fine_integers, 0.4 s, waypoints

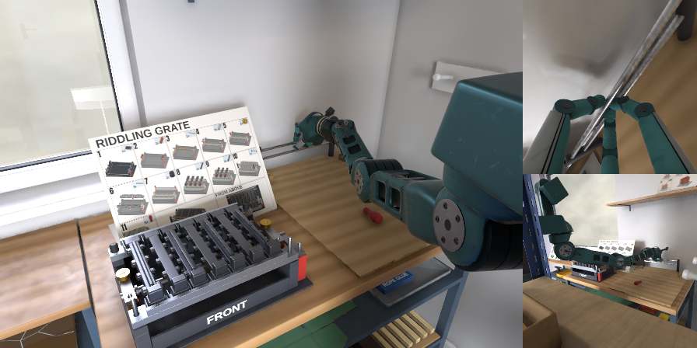R 868 4 93, 69 24 -68, -65 -22 -73, 4, tips 0 -16 152, 6 3 152, -6 3 152. Base. Camera -205 324 562, 87 -15 -46, -18 -98 -1
86753,404,9319,-19571,13988,-6053,353,0,-1647,15174,592,342,15155,-597,345,15154,0,0,0

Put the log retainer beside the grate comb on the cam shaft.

86719,393,9627,-19500,13986,-6058,2663,0,871,13667,-2401,-1412,12467,2391,-1406,12458,0,-3,0
